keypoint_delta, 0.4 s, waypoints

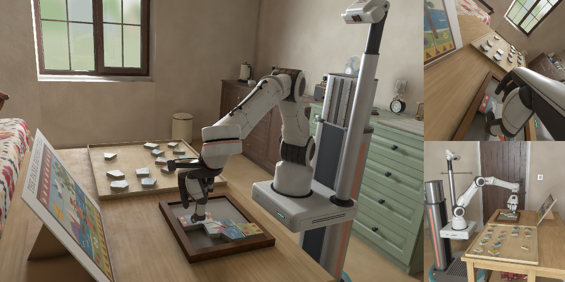R -30 476 843, 1 100 2, -38 -1 93, 34, tips 22 28 163, 22 105 164, 9 61 95, -14 59 83, -31 57 76. Base. Camera 529, 2 30 96, 100 -7 0

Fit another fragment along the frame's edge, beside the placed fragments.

R500497500502501496498500504t500500499i500500500m500500509r500499508l500499506 B500500500
